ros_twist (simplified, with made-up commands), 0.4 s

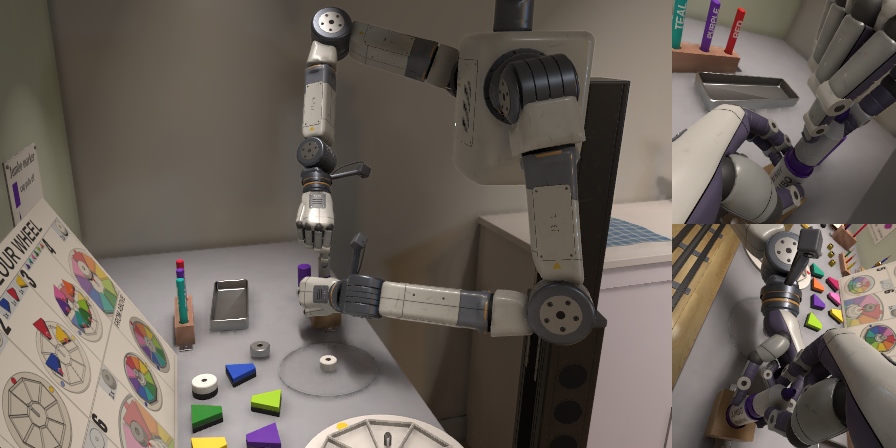R 409 8 147, 1 1 -100, -1 100 1, 10, tips 15 29 124, 16 63 126, 7 44 63, -10 41 57, -22 41 51. L 409 10 77, -13 -89 -44, -99 15 0, 23, tips 15 -28 124, 24 -66 125, 7 -66 125, -10 -43 56, -22 -41 51. Camera 386 1118 568, 0 -95 -30, -100 0 0

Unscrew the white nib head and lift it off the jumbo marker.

right_twist: {linear: {x: 0.001, y: 0.001, z: -0.001}, angular: {x: -0.02, y: -0.02, z: 1.10}}
right_gripper: {position: 0.000}
right_thumb: {thumb_x: 0.000, thumb_y: 0.000, thumb_z: 0.000}
right_index: {index_x: 0.000, index_y: 0.000, index_z: 0.000}
right_middle: {middle_x: 0.000, middle_y: 0.000, middle_z: 0.000}
right_ring: {ring_x: -0.002, ring_y: 0.004, ring_z: -0.002}
right_little: {little_x: 0.000, little_y: 0.000, little_z: 0.000}
left_twist: {linear: {x: 0.000, y: 0.000, z: 0.000}, angular: {x: 0.00, y: 0.00, z: 0.00}}
left_gripper: {position: 0.008}
left_thumb: {thumb_x: 0.000, thumb_y: 0.000, thumb_z: 0.000}
left_index: {index_x: 0.000, index_y: 0.000, index_z: 0.000}
left_middle: {middle_x: 0.000, middle_y: 0.000, middle_z: 0.000}
left_ring: {ring_x: 0.000, ring_y: 0.000, ring_z: 0.000}
left_little: {little_x: 0.000, little_y: 0.000, little_z: 0.000}
